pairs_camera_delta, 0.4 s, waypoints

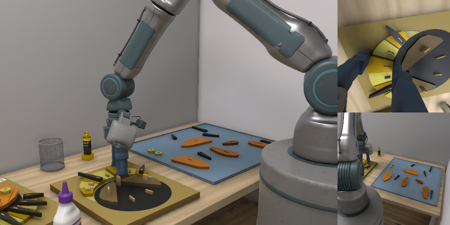R -137 171 1114, 3 99 15, 31 13 -94, 58. Base. Camera 472, 0 -97 -24

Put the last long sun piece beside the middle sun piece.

position x=-1 y=+7 z=+2 rotation rx=-0.4 ry=+0.0 rz=+0.2 grip=-10 | base forward=+0 left=+0 turn_left=+0.0
